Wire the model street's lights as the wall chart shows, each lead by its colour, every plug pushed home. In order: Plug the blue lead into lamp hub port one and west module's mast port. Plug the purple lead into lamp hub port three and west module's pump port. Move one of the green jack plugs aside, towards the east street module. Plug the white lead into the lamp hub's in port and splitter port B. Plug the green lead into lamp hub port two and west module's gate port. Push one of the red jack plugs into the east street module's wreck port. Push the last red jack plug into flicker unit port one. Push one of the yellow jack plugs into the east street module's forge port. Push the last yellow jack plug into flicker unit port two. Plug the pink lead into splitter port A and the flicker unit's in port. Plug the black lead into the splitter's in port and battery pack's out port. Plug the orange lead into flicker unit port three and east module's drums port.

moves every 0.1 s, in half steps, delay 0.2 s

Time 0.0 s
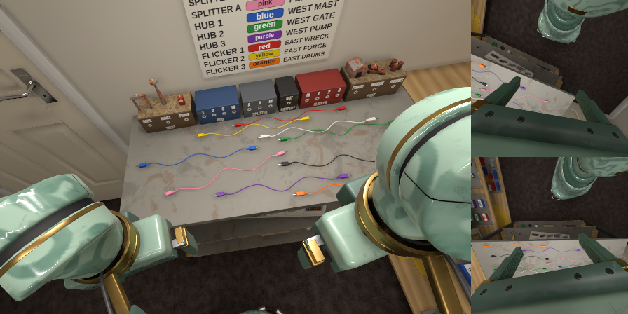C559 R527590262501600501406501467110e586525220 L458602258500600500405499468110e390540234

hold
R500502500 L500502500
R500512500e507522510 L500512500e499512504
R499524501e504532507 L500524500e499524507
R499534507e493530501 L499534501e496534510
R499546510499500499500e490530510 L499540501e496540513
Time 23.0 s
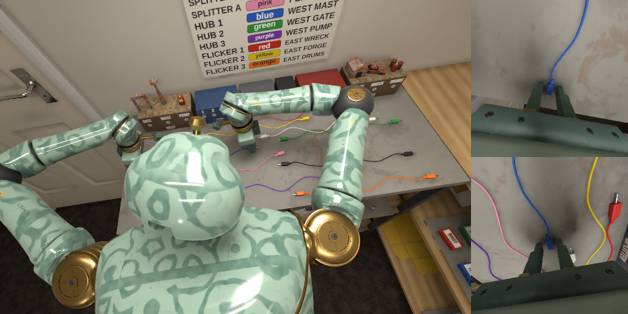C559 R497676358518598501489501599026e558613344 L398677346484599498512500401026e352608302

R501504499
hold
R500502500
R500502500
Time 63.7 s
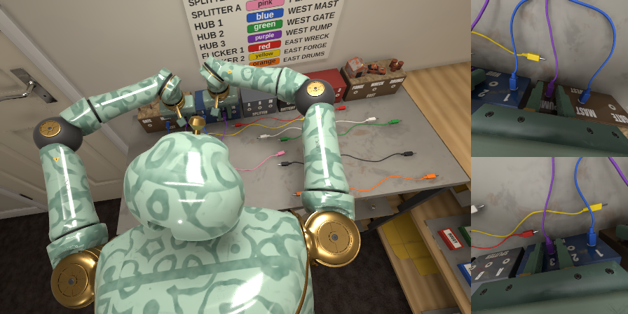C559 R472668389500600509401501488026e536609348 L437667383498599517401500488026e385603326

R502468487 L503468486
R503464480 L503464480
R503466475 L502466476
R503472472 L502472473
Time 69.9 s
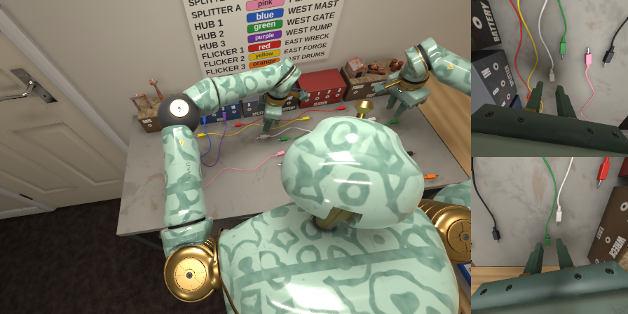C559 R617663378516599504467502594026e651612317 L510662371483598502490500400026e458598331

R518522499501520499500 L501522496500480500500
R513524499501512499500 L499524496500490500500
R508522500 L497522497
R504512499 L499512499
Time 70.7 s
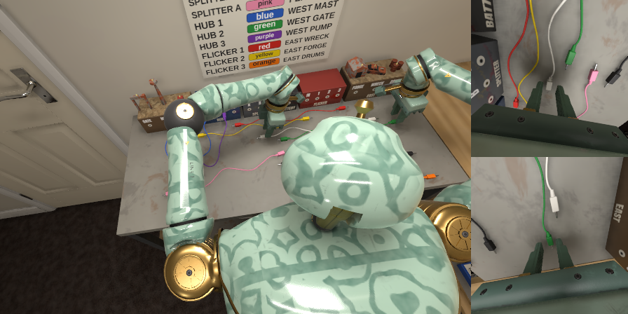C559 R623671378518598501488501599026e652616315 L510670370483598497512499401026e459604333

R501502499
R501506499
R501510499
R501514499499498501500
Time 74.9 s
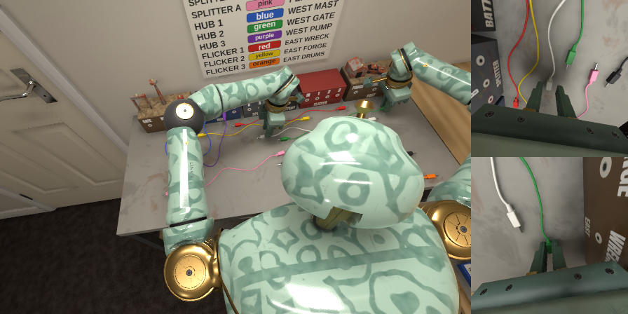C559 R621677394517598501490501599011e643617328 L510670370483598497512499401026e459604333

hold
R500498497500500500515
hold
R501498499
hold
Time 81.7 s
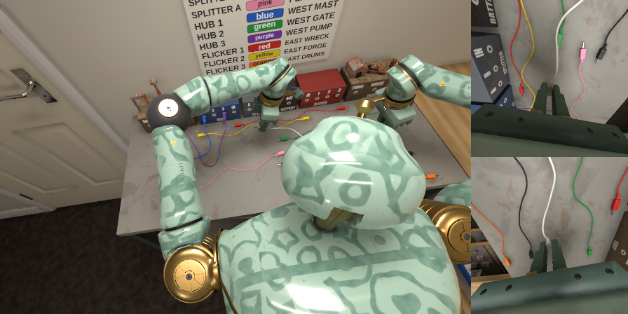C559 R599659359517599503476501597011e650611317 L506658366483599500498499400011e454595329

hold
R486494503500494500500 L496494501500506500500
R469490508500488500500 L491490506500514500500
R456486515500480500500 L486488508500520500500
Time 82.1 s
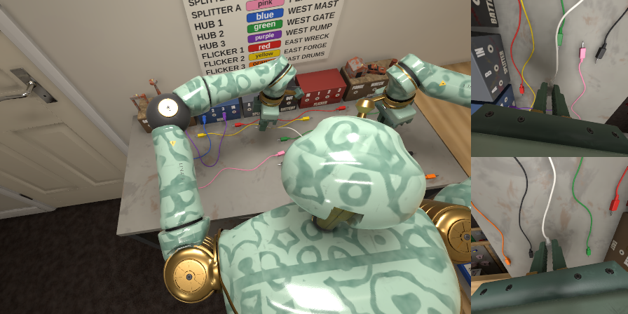C559 R599658359517598503475501597011e650610317 L506658366483599500498499400011e454595329

R446486519501474501500 L484486510500526500500
R440488519501470501500 L483486508500530500500
R438488519500468500500 L482488510500532500500
R439488518500466500500 L482490510500532500500
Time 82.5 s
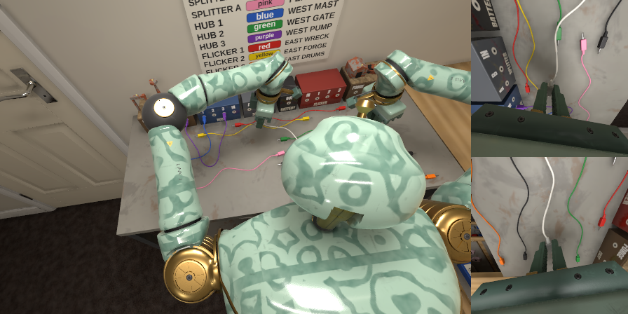C559 R590656362517598505461501592011e644607323 L503656368483599502483499401011e452593328

R442490518501466501500 L483490511500532500500
R442494518501466501500 L484492510500532500500
R440494516501468501500 L484494507500532500500
R440496516500468500500 L483496506501534501500
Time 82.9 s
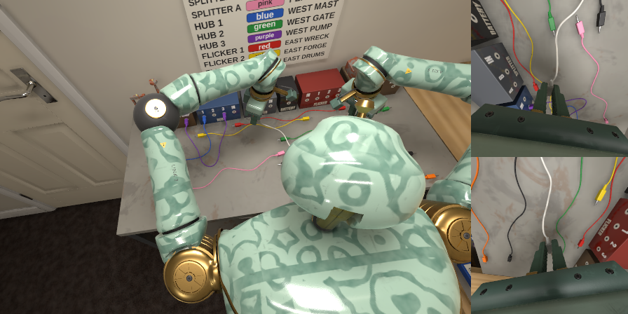C559 R577654366515598510440501580011e635604331 L499654371484599506460499408011e448592327

R443498514500466500500 L483496506501532499500
R443500514501466501500 L484498507500532500500
R445500515501468501500 L484498507500532500500
R443500517501466501500 L484500507500534500500
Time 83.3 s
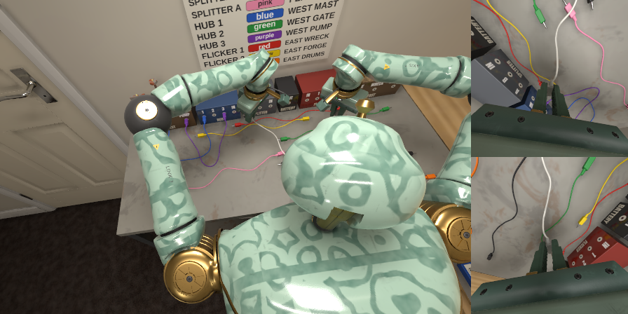C559 R562653371512598513420502559011e623601339 L495653373487599511436500423011e443591325

R442502515501466501500 L484502507500534500500
R442504515500468500500 L484504507500532500500
R443506517500468500500 L486504506500532500500
R442508515501466501500 L483506506500532500500
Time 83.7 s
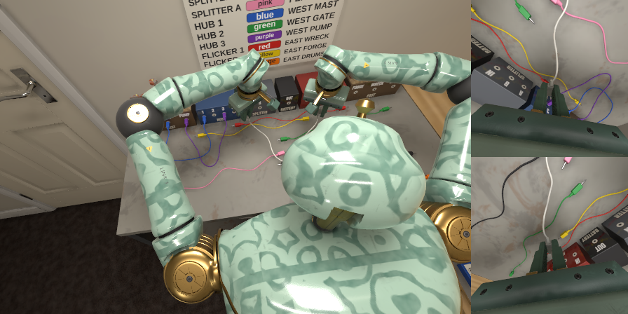C559 R549654374508598516407501537011e613601343 L492653374490599514419499442011e439592323

R440508516501466501500 L484508507500532500500
R440512516501466501500 L484512507500532500500
R439516515500466500500 L484514507503534500500
R439520518500468500500 L484520510503534500500
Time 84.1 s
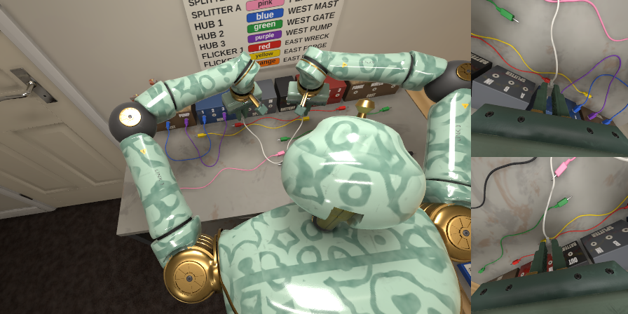C559 R538656377504598517401501516011e606602346 L489655376493599515408499461011e436593323

R440524519501470501500 L483528511500530500500
R449532522501480501500 L484534515500518500500
R462536524501492501500 L489534517500508500500
R479532518 L494530514
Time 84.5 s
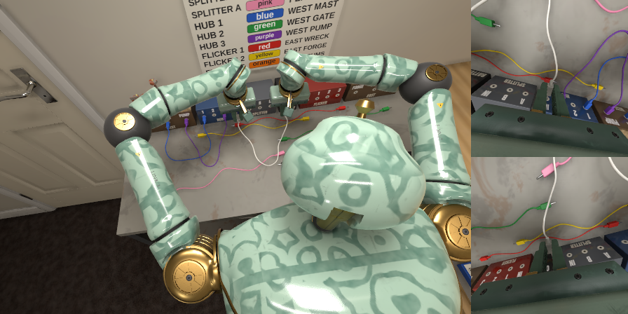C559 R523661382499599517401501490011e592606349 L485661378497598517401500486011e431598322

R491524511 L499522510
R497510506 L500512503
hold
L499498499
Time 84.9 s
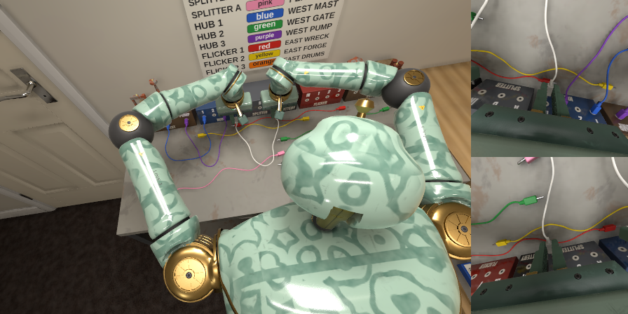C559 R519667386499598518401501488011e588609350 L484666381498599517401500488011e432601324

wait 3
R501498499
hold
hold
R501498499
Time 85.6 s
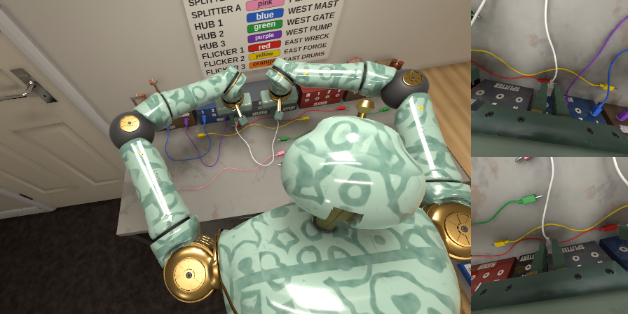C559 R519668386499598518401501488011e588609350 L483667382498598517401500488011e432601324

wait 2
L500498500
L499498504
L497500508
L496500510
L499498510500498500500
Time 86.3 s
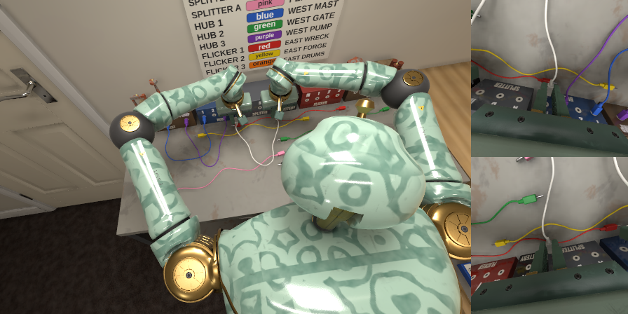C559 R519667386499598518401501488011e588609350 L483667382498598517401500488011e432601324

L499498510
L499498507
L499498504
L500498503
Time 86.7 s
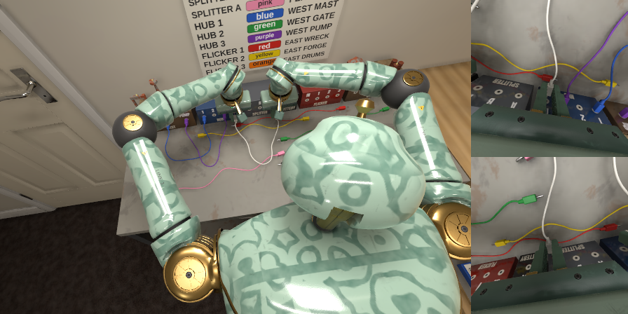C559 R519667386499598518401501488011e588609350 L483667385497599517401500487011e433602325

L500500503
L500500506
hold
L499498504
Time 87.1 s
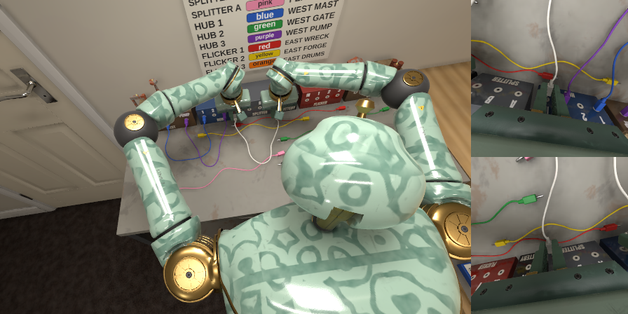C559 R519667386499598518401501488011e588609350 L483667386497599517401500487011e434602325

L500498506
L499498507
L499498507
L499498507
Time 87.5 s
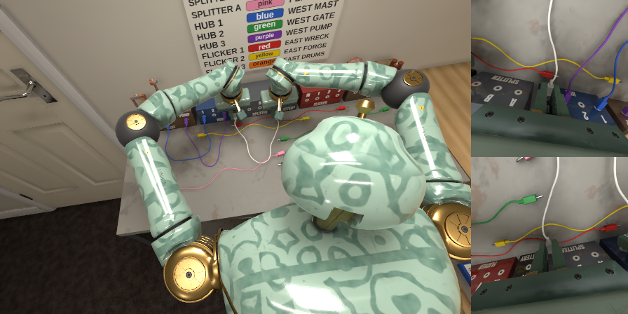C559 R519667386499598518401501488011e588609350 L482667387497599517401500487011e434602326

L499498507
hold
R500500500
L499498504
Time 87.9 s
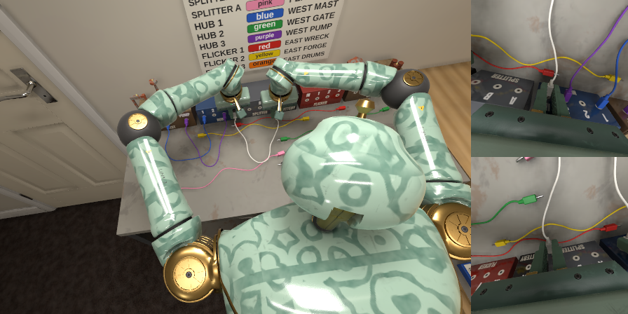C559 R519667386499598518401501488011e588609350 L482667388497599516401500487011e435602326

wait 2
L500498506
L499498507
L499498507
L499498510
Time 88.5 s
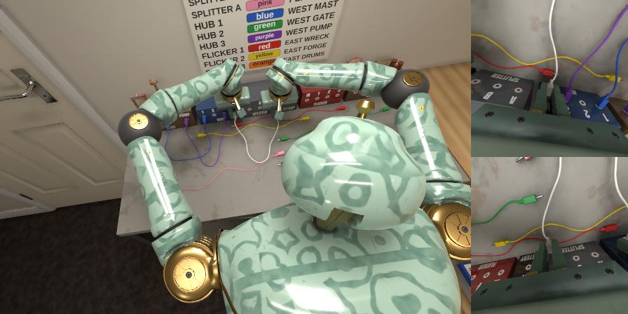C559 R519668386499598518401501488011e588609350 L482667388497599516401500487011e435603326

hold
hold
L499498507
L499498507
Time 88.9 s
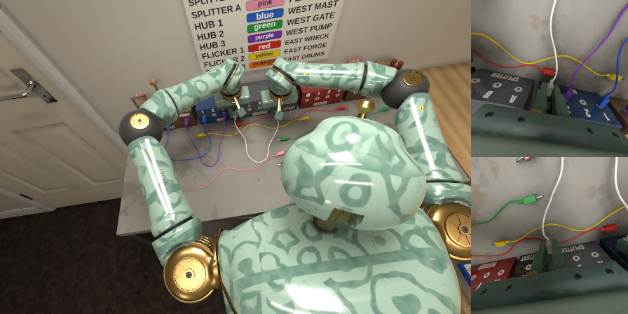C559 R519668386499598518401501488011e588609350 L482667389497599516401499487011e435603326

L500498508
L500498508
L499498507
L499498507
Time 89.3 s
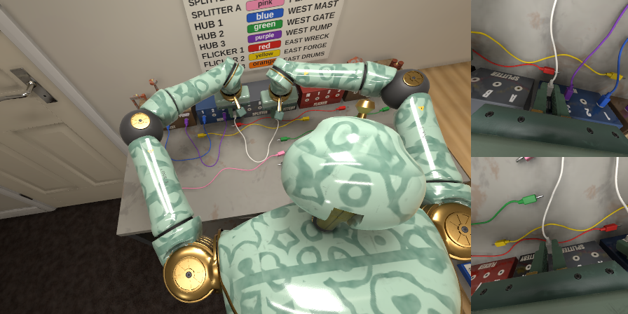C559 R519667386499598518401501488011e588609350 L482667389497599516401499487011e436603327

L499498510
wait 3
L497498511
hold
hold
L499498510
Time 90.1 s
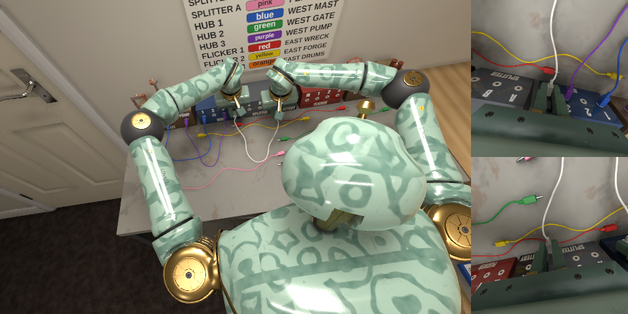C559 R519667386499598518401501488011e588609350 L482667389497599515401499487011e436603327

L499498507
L499498504
L500498503
L499498501
hold
L500498500
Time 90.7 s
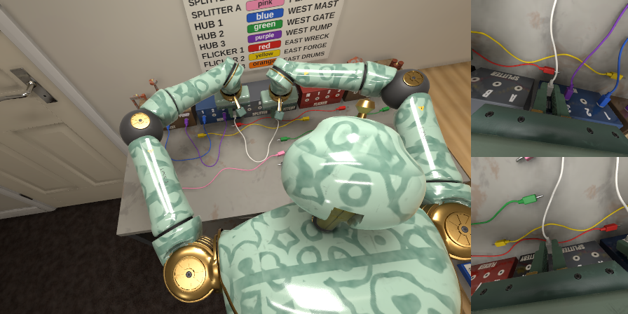C559 R519668386499598518401501488011e588609350 L482667389497599516401499487011e436603327

hold
hold
L501498499
hold
hold
L500498497
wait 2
L501498496
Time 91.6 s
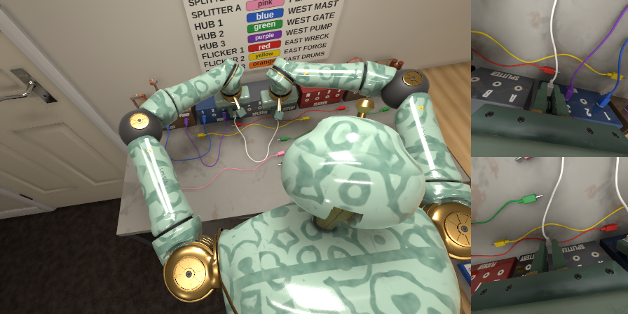C559 R519668386499598518401501488011e588609350 L482667389497598517401500487011e435603326

hold
L500498497
L501498499
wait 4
L501498499500500500515
L501498499500500500512
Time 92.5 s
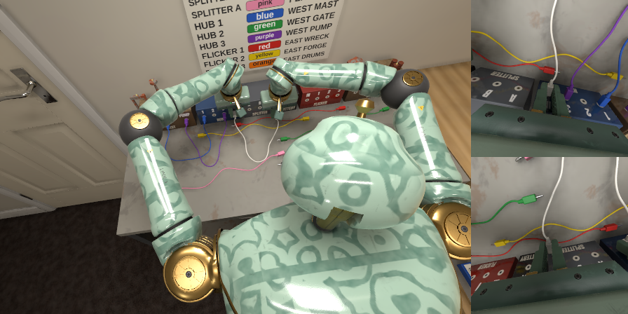C559 R519668386499598518401501488011e588609350 L482667389497598517401499487011e435603326

L500496497
L500486494
L500474492
L499460484
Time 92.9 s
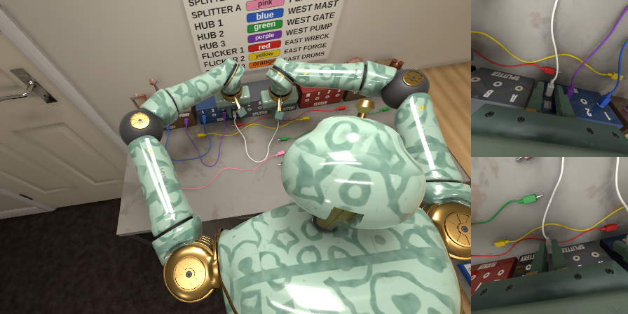C559 R519668386499598518401501488011e588609350 L482667389497599517401499487023e435602326

L496452476
L485456465
L471466456
L461480460
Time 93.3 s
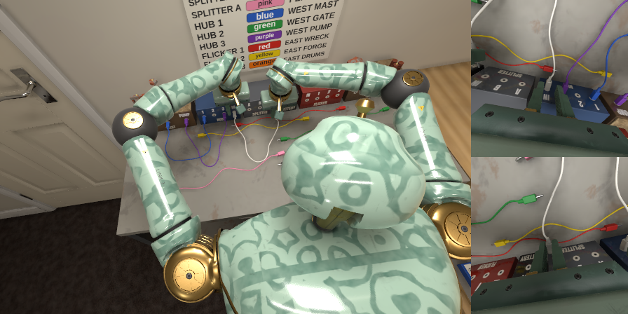C559 R519668386499598518401501488011e588609350 L482659386497598517401499487023e434598324

L459490470
L466496480
L477498486
L487500493
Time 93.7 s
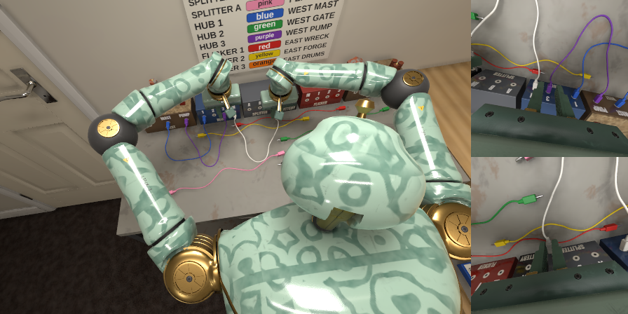C559 R519668386499598518401501488011e588609350 L473654378497598518401500487023e424595316

hold
hold
hold
R490498496
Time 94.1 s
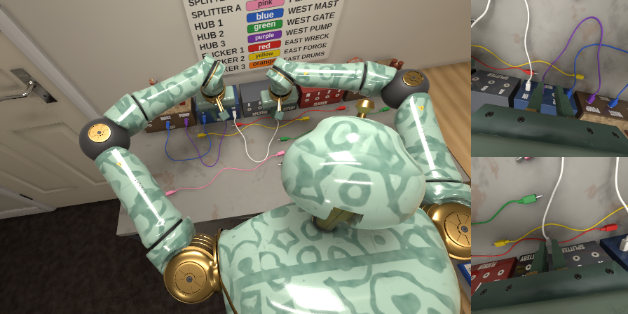C559 R519668386499598518401501488011e588609350 L471654377497598517401500487023e422595315

R479498496
R470498496
R466498494
R465498495
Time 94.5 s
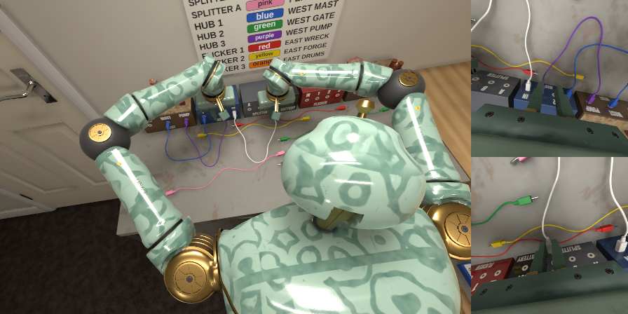C559 R515668385499598518401501488011e584609350 L471654377497599517401499487023e422595315

R465498498
R473500501
R483500506
R493498504
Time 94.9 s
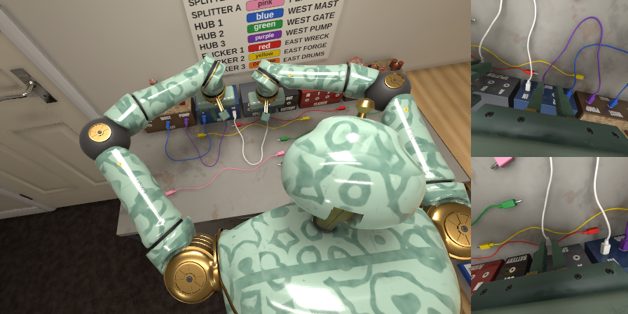C559 R508668385499598517401501488011e579609350 L471654377497599517401499487023e422595315

hold
hold
R500498500
R499498504500498500500
R497498508
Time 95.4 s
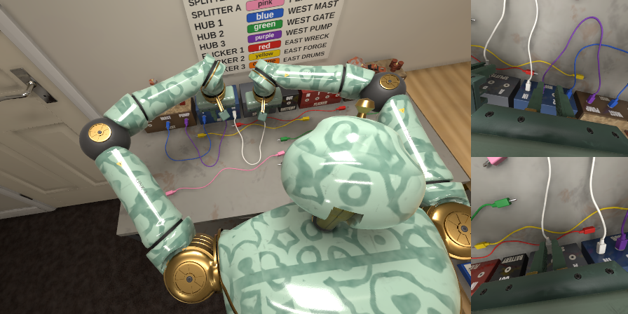C559 R507668386499598518401501488011e576610350 L471654377497599517401499487023e422595315

R499498510
R500498508
R499498507
R499498504
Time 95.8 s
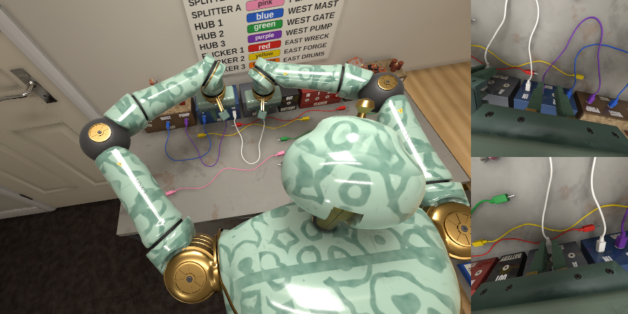C559 R506667387499598517401501487011e575610350 L471654377497599517401499487023e422595315

R499498501
R500498503
R500498503
R499498504
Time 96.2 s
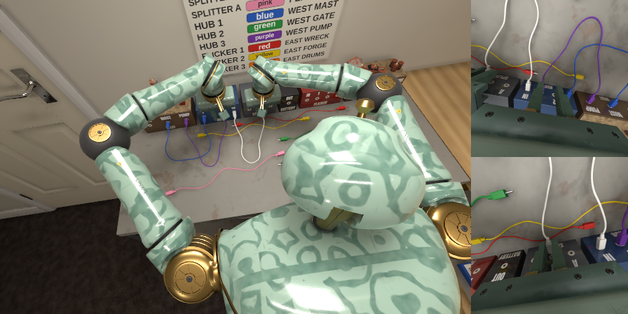C559 R506667389499598518401501487011e574610350 L471654377497599517401499487023e422595315

R500498506
R499498507
R497498508
R499498507
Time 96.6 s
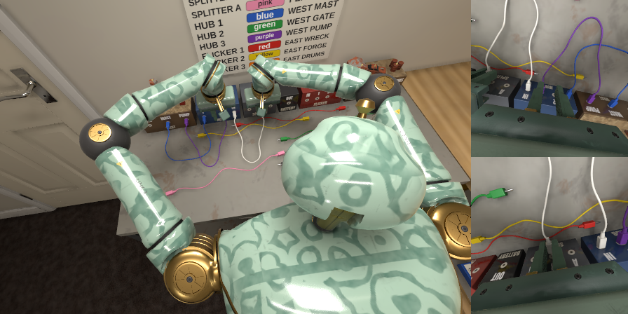C559 R506668390499599517401501487011e573610349 L471654377497599517401499487023e422595315

R499498507
R497498506
hold
R499498504
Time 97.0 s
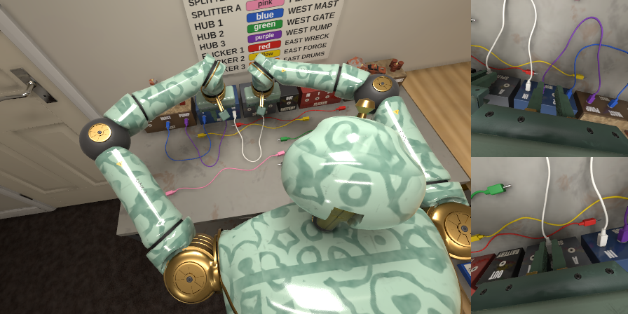C559 R506668391499599517401501487011e572611349 L471654377497599517401499487023e422595315

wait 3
R499498507
R497498508
R497498508
R497498508
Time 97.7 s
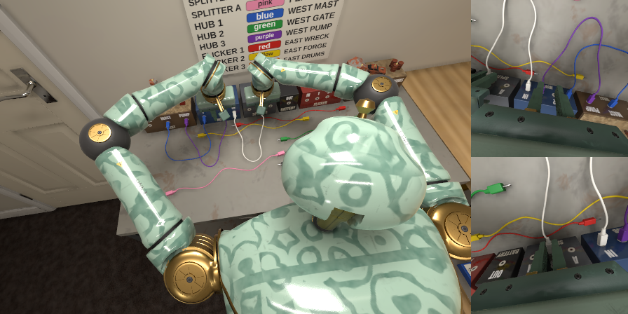C559 R506668391499599516401501487011e572611349 L471654376497598517401499487023e422595315

hold
R499498510
R497498508504498501500
R497498508
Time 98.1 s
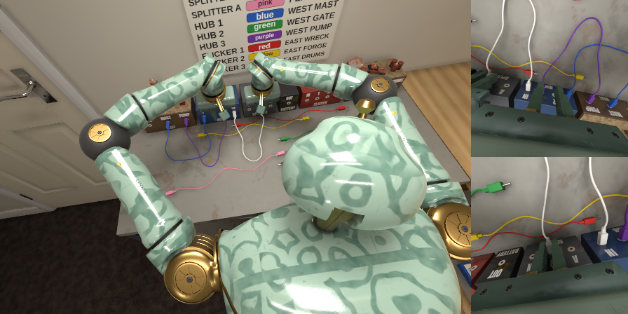C559 R506668392499599516401501488011e572611349 L471654377497598517401499487023e422595315

hold
R497498508
hold
hold
